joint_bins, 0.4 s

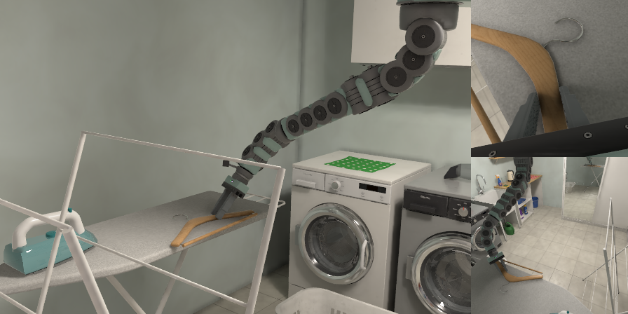R joints 31 21 11 0 53 -20 -95, 675 -382 901, 57 20 -80, 33 -94 0, 33. Torso joints 554. Base. Camera 780 1461 1498, -9 -97 -20, -100 9 1

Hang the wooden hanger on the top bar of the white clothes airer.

68 108 167 156 172 111 194 0 128 128 128 128
